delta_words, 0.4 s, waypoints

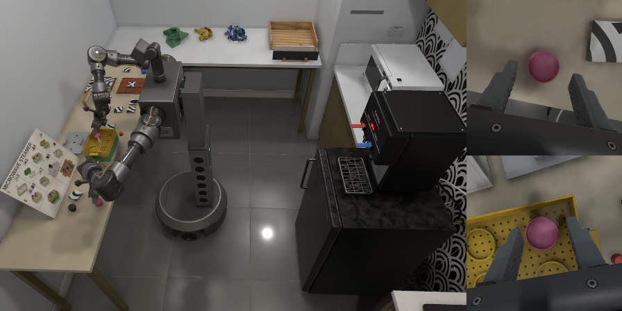R -827 1370 1386, -46 89 2, 4 0 100, 49. L -732 1452 964, -29 96 0, 1 0 100, 58. Base. Camera 1522, 0 76 65, 100 0 0

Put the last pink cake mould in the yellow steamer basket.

R right 14 up 15 away 95 tipaway 0 open 12 L left 5 down 43 tipaway 0 B500500500
